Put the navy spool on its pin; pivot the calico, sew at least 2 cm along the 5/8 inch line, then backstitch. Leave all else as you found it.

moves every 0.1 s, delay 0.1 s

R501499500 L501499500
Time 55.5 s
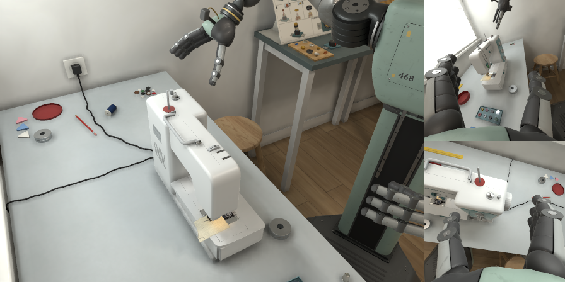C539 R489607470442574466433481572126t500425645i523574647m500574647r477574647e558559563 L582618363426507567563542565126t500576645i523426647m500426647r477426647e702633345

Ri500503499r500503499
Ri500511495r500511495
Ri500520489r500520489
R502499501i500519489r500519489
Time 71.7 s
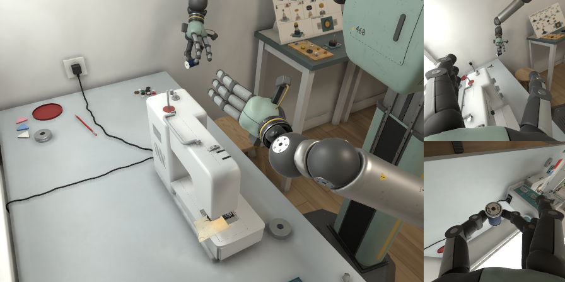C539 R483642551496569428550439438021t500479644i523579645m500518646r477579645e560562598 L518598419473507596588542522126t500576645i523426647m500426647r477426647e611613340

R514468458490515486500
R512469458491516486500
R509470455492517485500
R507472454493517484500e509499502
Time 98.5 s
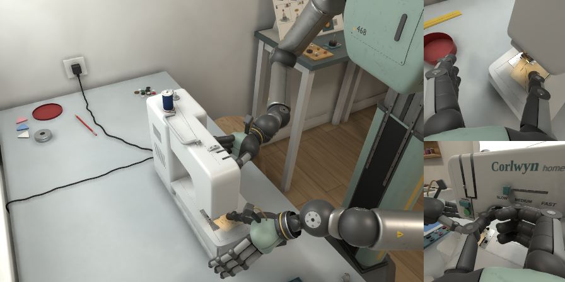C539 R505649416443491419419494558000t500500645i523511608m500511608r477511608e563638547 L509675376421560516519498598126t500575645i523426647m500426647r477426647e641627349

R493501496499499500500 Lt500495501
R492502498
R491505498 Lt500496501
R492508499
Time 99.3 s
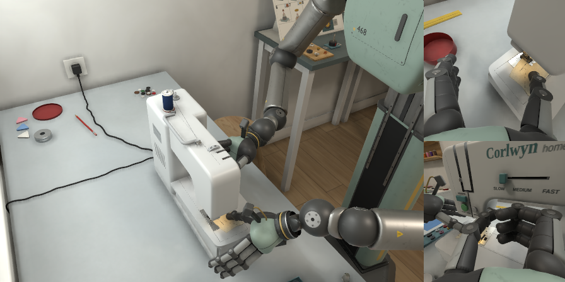C539 R505653418443494418418495557000t500500646i523511608m500511608r477511608e564638548 L509674376422560516519498598126t500575645i523426647m500426647r477426647e641627349

R514498516506500496500 L515486493498503500500
R509498511505500497500t500500499 L526482488499504500500t500501500
R505499506503500498500 L532481482499505500500t500503499e525469476
L533480480500505500500e526464475
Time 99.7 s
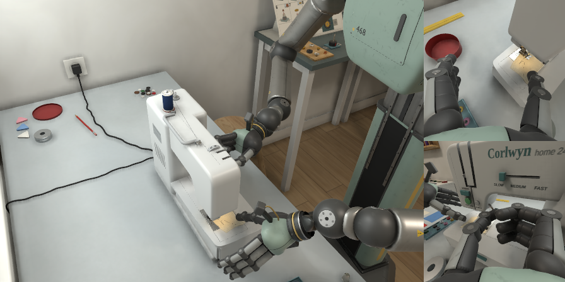C539 R509653423443503418418495557000t500500645i523511608m500511608r477511608e565635554 L518668371422560519524500597126t500574646i523426647m500426647r477426647e649618342

L529479479e525463478
L525478480
L517483486
L511489493
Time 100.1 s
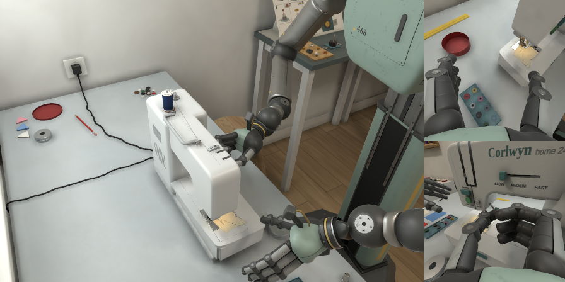C539 R509653423443503418418495557000t500500645i523511608m500511608r477511608e565635554 L529659362423560521526500596126t500575645i523426647m500426647r477426647e658604334

L505494497
hold
hold
hold
hold
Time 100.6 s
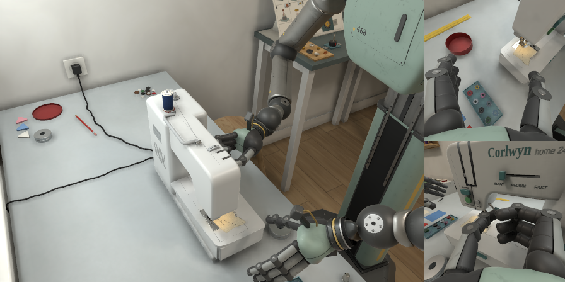C539 R509653423443503418418495557000t500500645i523511608m500511608r477511608e565635554 L530658361423560521526500596126t500575645i523426647m500426647r477426647e659601333

R502495506502501501500
R503490512505502502500e496493511
R505485523510503503500
R506482533513503505500
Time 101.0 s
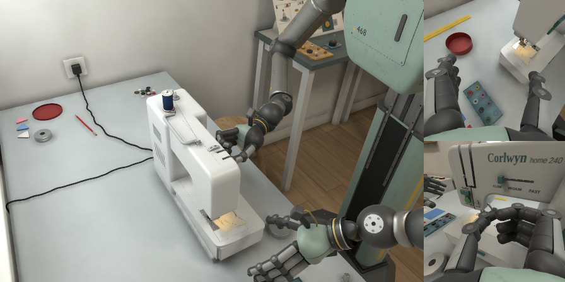C539 R510650428440508420420488559000t500500645i523511608m500511608r477511608e564632559 L530658361423560521526500596126t500575645i523426647m500426647r477426647e659601333

R507482544514503505500 L501499501
R505484550514503504500
R500488553513502503500
R495491554512501502500
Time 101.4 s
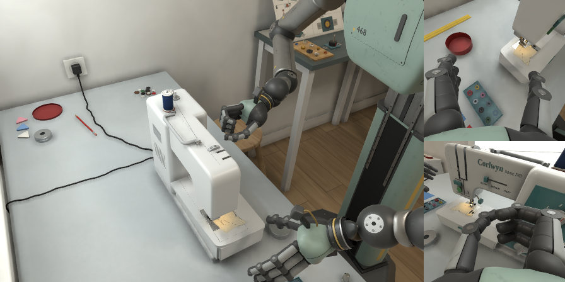C539 R512643448436521426423471557000t500500645i523511608m500511608r477511608e564619577 L530658361423560521526500596126t500575645i523426647m500426647r477426647e659601333

R488494552509500500500e489443539
R481496550508499499500
R474496548506498498500
R469496544505498496500
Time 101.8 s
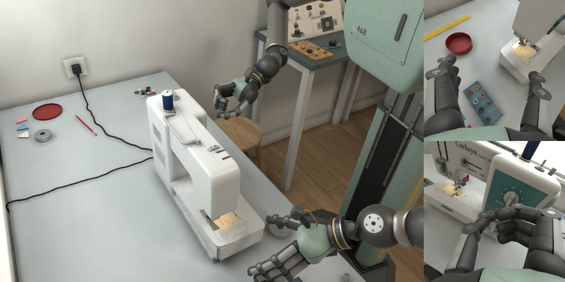C539 R504642469438531428422465552000t500500645i523511608m500511608r477511608e560593592 L530658361423560521526500596126t500575645i523426647m500426647r477426647e659601333

R463495540504498495500
R459494534502498494500
R455495529501497493500
R453495525500497492500
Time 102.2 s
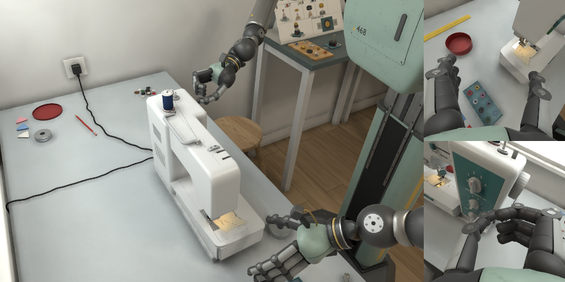C539 R484641486445540427417471547000t500500645i523511608m500511608r477511608e558575596 L530658361423560521526500597126t500575645i523426647m500426647r477426647e659601333

R452494521500498491500
R450493517499498490500
R449494512498497489500
R449495509498497489500
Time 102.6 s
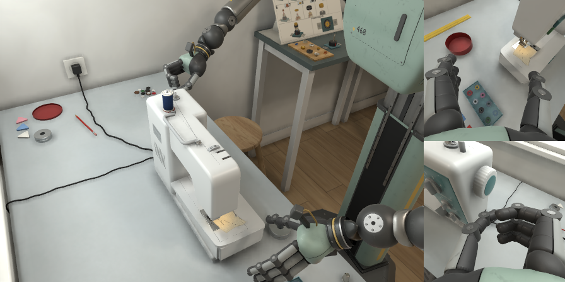C539 R464639492453546424412483544000t500500645i523511608m500511608r477511608e553579593 L530658362423560521526500597126t500575645i523426647m500426647r477426647e659601333

R453496505498498489500
R459497502498499490500
R471498500499499492500
R483499500499499495500
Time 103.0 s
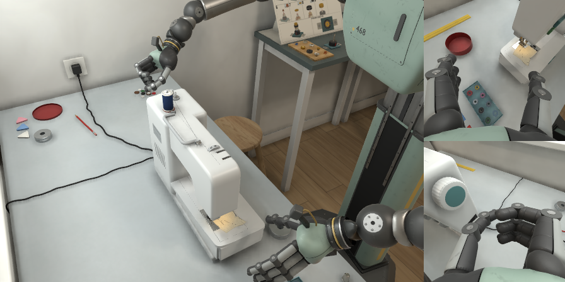C539 R446638494463550422409499542000t500500645i523511608m500511608r477511608e542588583 L529658362423560521526500597126t500575645i523426647m500426647r477426647e659601333

R493499500500500498500
hold
hold
hold
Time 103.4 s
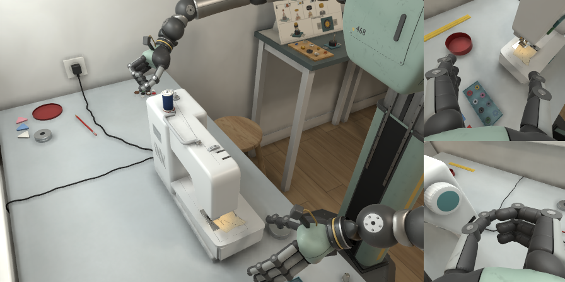C539 R445638494463550422409500542000t500500645i523511608m500511608r477511608e540589581 L530658362423560521526500596126t500575645i523426647m500426647r477426647e659601333

hold
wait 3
R502499499
hold
hold
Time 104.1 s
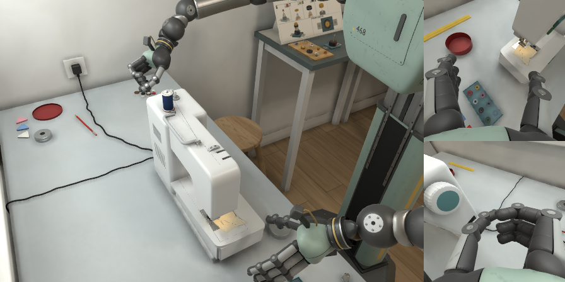C539 R445638493463550422409500542000t500500645i523511608m500511608r477511608e540589581 L530658362423560521526500596126t500575645i523426647m500426647r477426647e659601333

hold
Rt500496502i500501504m500501504r500501504
Rt500478507i500509521m500510521r500509521
Rt500451508i500533537m500533537r500533537
Rt500441502i500549532m500549532r500549532
Rt500444493i500551515m500551515r500551515
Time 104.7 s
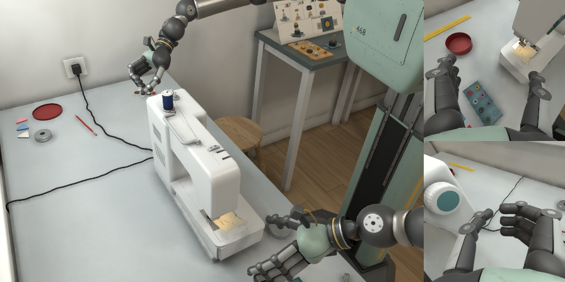C539 R445638493463550422409500542043t500471654i523531640m500532640r477531640e540589581 L530658362423560521526500596126t500575645i523426647m500426647r477426647e659601333

Rt500463491
Ri500515498m500515498r500515498
hold
hold
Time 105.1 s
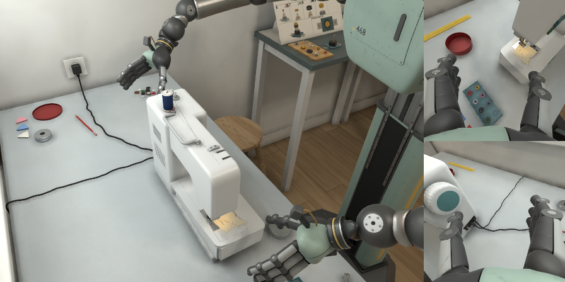C539 R445638493463550422409500542126t500426646i523573647m500573647r477573647e540589581 L530658362423560521526500596126t500575645i523426647m500426647r477426647e659601333

R509499495
R516499489
R516498488
R512499489
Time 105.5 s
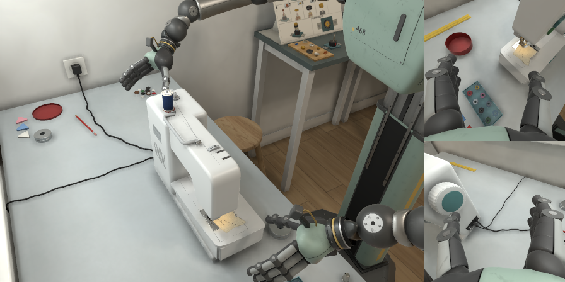C539 R449638490463550422409500542126t500424645i523574647m500574647r477573646e542589582 L529658362423560521526500596126t500575645i523426647m500426647r477426647e659601333

R508501489
R505506489e496503496
R494516485
R482523480
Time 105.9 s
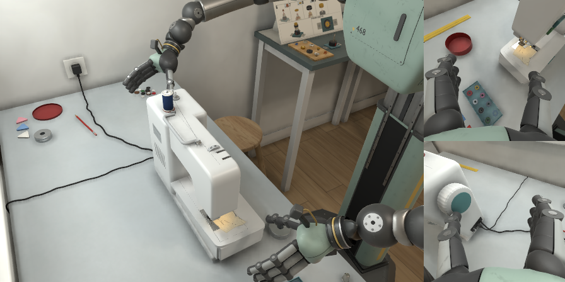C539 R450641487464550422409500542126t500426646i523574647m500574647r477573646e541590581 L529658362423560521526500596126t500575645i523426647m500426647r477426647e659601333

R473506474t500497499
R472483473
R489462483499502500500
R511460497t500493497
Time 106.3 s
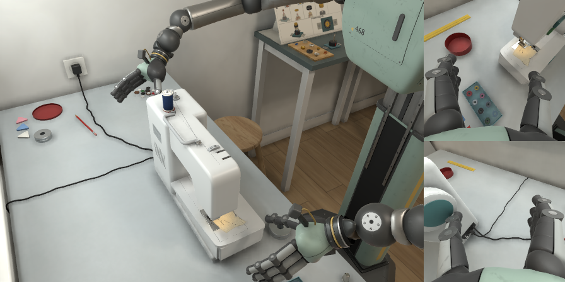C539 R439640481464550421409499541126t500429647i523574647m500574647r477573646e533592572 L529658362423560521526500597126t500575645i523426647m500426647r477426647e659601333

R529473508t500491496
R537495514t500488495
R529522509t500486494e518498517
R512538499t500484493
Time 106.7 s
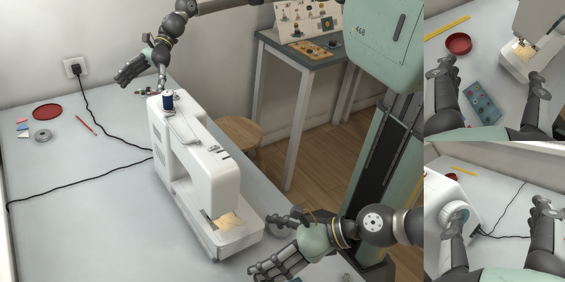C539 R449632486463550422409499542125t500432648i523574647m500574647r477573646e541588582 L530658362423560521526500596126t500575645i523426647m500426647r477426647e659601333

R491538485t500486493
R474521474t500488494
R473491472t500489494
R482466476
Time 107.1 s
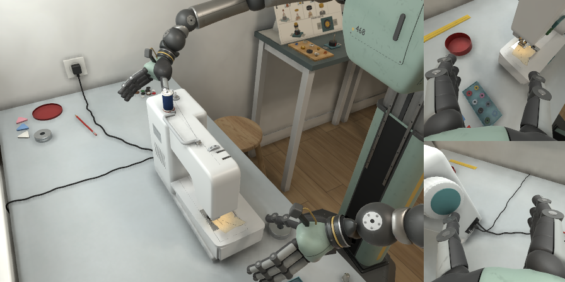C539 R441644483465551421409500541126t500425645i523574647m500574647r477573646e534594573 L529658362423560521526500596126t500575645i523426647m500426647r477426647e659601333

R504456490t500490495
R526464503
R536489510
R535513510t500486494
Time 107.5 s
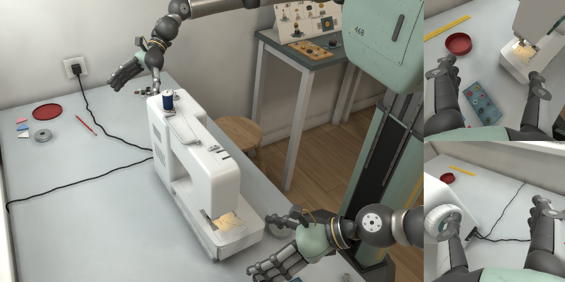C539 R446631485463550422409499542126t500428646i523574647m500574647r477573646e538588579 L530658362423560521526500596126t500575645i523426647m500426647r477426647e659601333

R519533501e511506506
R499539489t500485493
R481524476t500487493
R473503470
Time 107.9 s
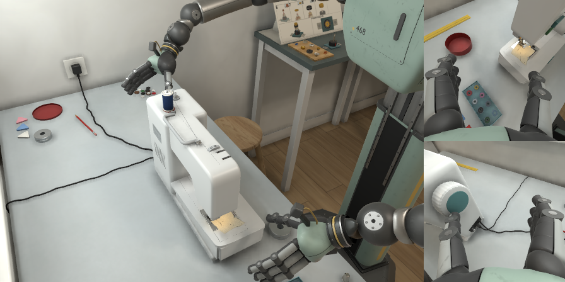C539 R446644486465551421409500541126t500422644i523574647m500574647r477573646e538593577 L529658362423560521526500596126t500575645i523426647m500426647r477426647e659601333

R480475473
R494455482t500492495
R519459498
R535477508
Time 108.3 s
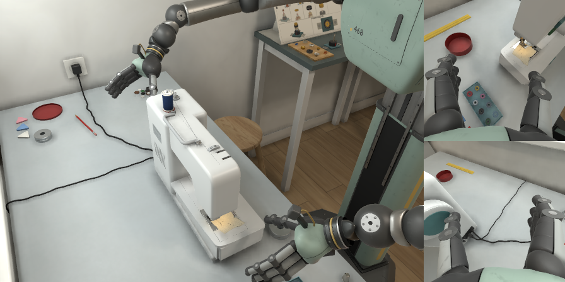C539 R441633482464551422409498541126t500427646i523574647m500574647r477573646e535590575 L529658362423560521526500596126t500575645i523426647m500426647r477426647e659601333

R536505510e523493524
R527528506t500484492e515501513
R506538493t500484492
R486533480t500484492
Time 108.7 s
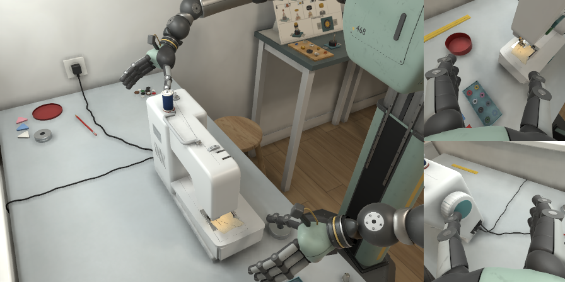C539 R451638488464550422409500542126t500426645i523574647m500574647r477573646e541590581 L530658362423560521526500596126t500575645i523426647m500426647r477426647e659601333

R475510472
R474485470
R488461479t500491495
R510452492
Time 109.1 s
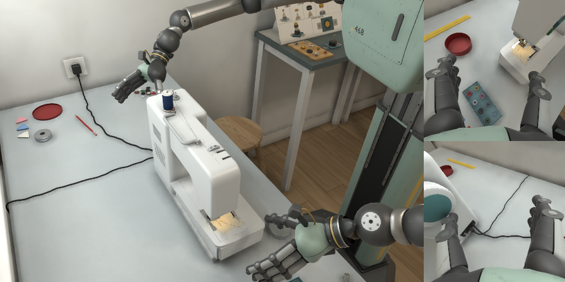C539 R439641482464551422409498541126t500423644i523574647m500574647r477573646e533592572 L529658362423560521526500596126t500575645i523426647m500426647r477426647e659601333

R532472506t500489494
R539494511
R530521507t500486493e518500516
R514537498e506510501
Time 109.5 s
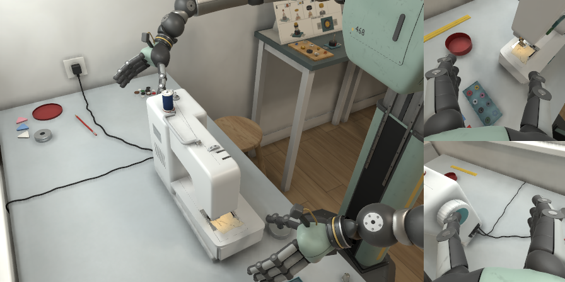C539 R450634487463550422409499542126t500426645i523574647m500574647r477573646e541588582 L530658362423560521526500596126t500575645i523426647m500426647r477426647e659601333

R493536485t500485493e489519482
R477521474
R476493472
R483471474t500492496
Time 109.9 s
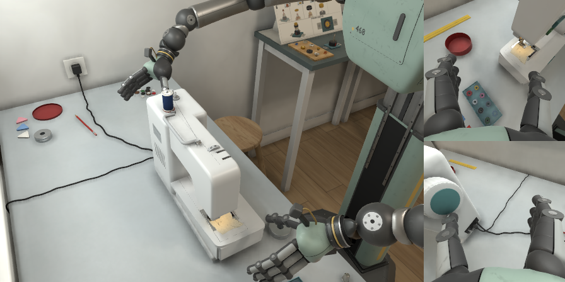C539 R443645485465551421409500540126t500420643i523574647m500574647r477573646e535593573 L529658362423560521526500596126t500575645i523426647m500426647r477426647e659601333

R492467480t500492495
R503481489t500489494
R506496490
hold
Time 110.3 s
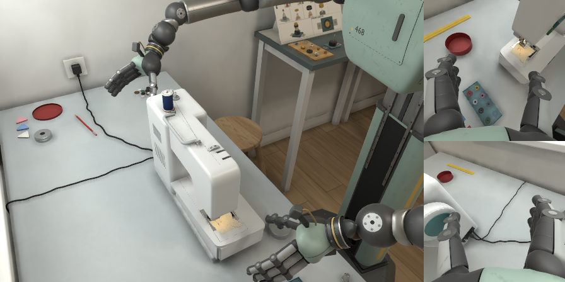C539 R439637481464551422409499541126t500425645i523574647m500574647r477573646e532592572 L530658362423560521526500596126t500575645i523426647m500426647r477426647e659601333

R505497490
R515485495
R526474502
R535487509t500486493
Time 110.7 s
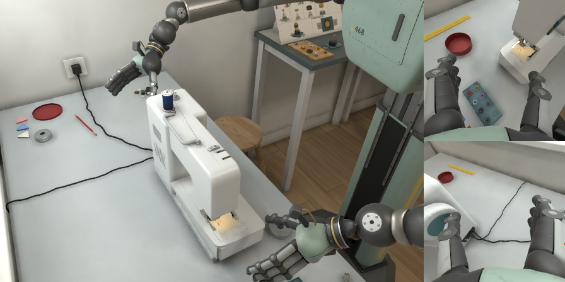C539 R441634482463551422409499542126t500427646i523574647m500574647r477573646e536589576 L529658362423560521526500597126t500575645i523426647m500426647r477426647e659601333

R537511510t500485492
R522532502t500484492
R500539489t500484491e496518488
R481527477t500485492e481519474
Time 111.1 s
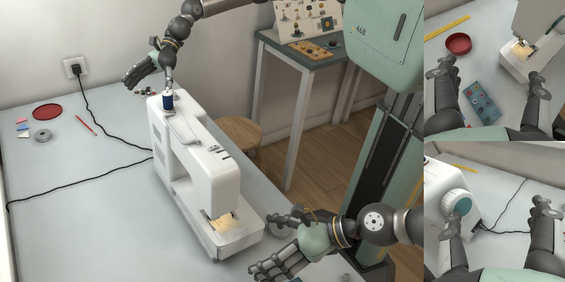C539 R450639488463550422409500542126t500424645i523574647m500574647r477573646e540591580 L530658362423560521526500596126t500575645i523426647m500426647r477426647e659601333

R472505470
R479476473
R494455481t500492495
R519458498
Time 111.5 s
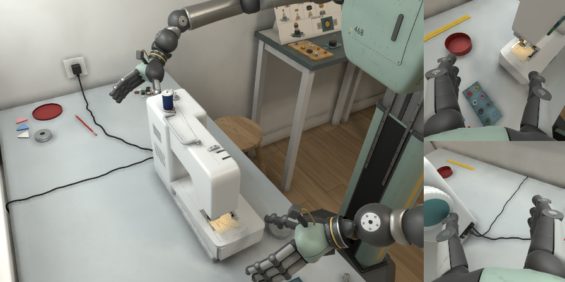C539 R438639481464551422409498541126t500424645i523574647m500574647r477573646e533591573 L529659362423560521526500597126t500575645i523426647m500426647r477426647e659601333

R536476508
R536505510t500486493
R527527505
R507538493t500484492
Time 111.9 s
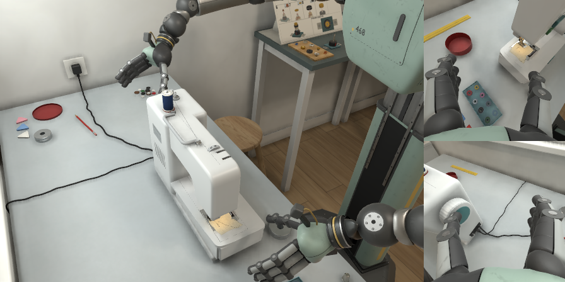C539 R450636487463550422409499542126t500426645i523574647m500574647r477573646e541588582 L530658362423560521526500596126t500575645i523426647m500426647r477426647e659601333

R487535481e486520478
R475511473t500487493
R474486471
R488462478t500491496
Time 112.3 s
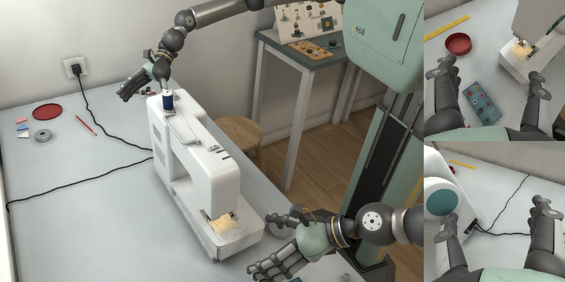C539 R442645484465551422408500540126t500421643i523574647m500574647r477573646e534593572 L529658362423560521526500596126t500575645i523426647m500426647r477426647e659601333

R509452492
R531470505t500488494
R539493511t500487493
R532520507
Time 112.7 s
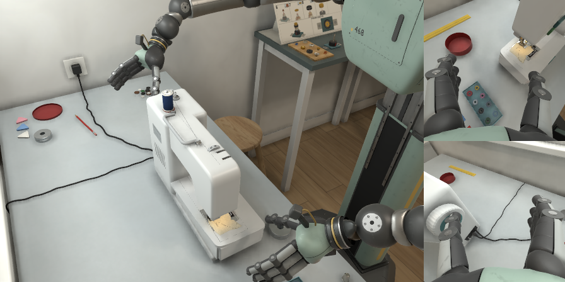C539 R445631485463550422409498542126t500427646i523574647m500574647r477573646e539588581 L529658362423560521526500596126t500575645i523426647m500426647r477426647e659601333

R515536498t500484492
R494536485
R477523474e478519470
R474495470
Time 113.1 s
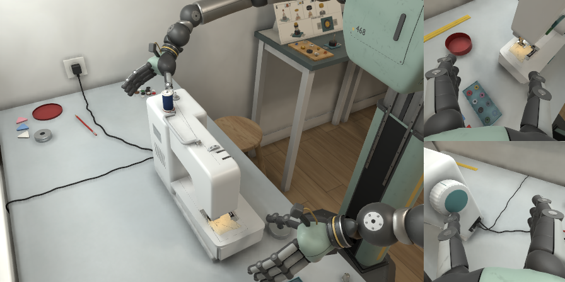C539 R447644487465550421409500541126t500421644i523574647m500574647r477573646e537593576 L529658362423560521526500596126t500575645i523426647m500426647r477426647e659601333

R481470473t500492495
R501453485t500493495
R525460501
R536487509
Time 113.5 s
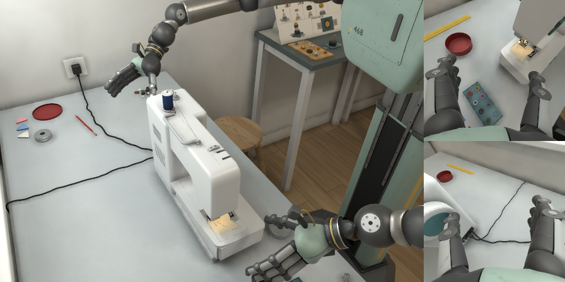C539 R441634482464551422409498541126t500427646i523574647m500574647r477573646e535589576 L529658362423560521526500596126t500575645i523426647m500426647r477426647e659601333

R535511511t500485493
R520532502t500484493
R501539490t500484492
R483527478t500486493e482519475
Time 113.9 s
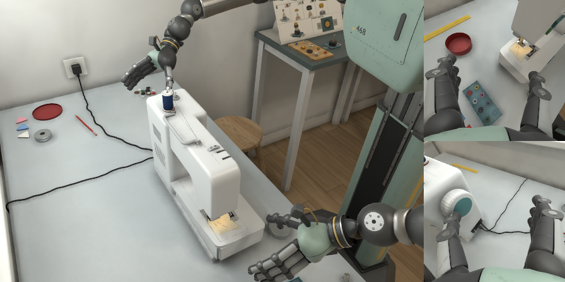C539 R450639488464550421409500542126t500424644i523574647m500574647r477573646e540591580 L530658362423560521526500597126t500575645i523426647m500426647r477426647e659601333

R473506470e475513469
R478478473e479501478
R492456480t500493496
R517457496
